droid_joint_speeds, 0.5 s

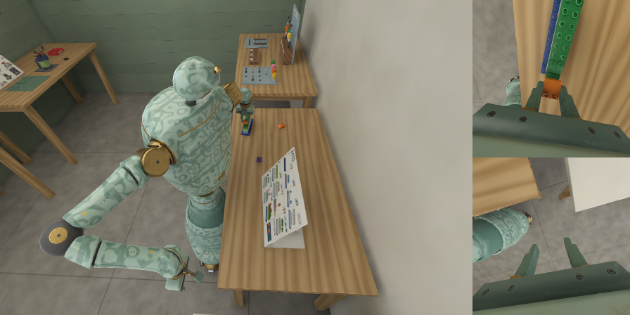R joints 37 95 -62 126 -126 74 166, 282 -432 177, 0 0 -100, 48 -88 1, 50. L joints -45 1 75 120 90 -121 96, -46 530 124, 1 1 -100, 93 37 1, 31. Torso joints 393. Base. Camera 586 -486 1087, -39 54 -74, 83 55 -3

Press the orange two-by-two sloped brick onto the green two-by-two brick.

[0.00, 0.00, 0.00, 0.00, 0.00, 0.00, 0.00, 0.55, 0.02, -0.01, -0.01, -0.02, -0.04, 0.02, -0.03, 0.99, 0.001, 0.000, 0.000, 0.000]
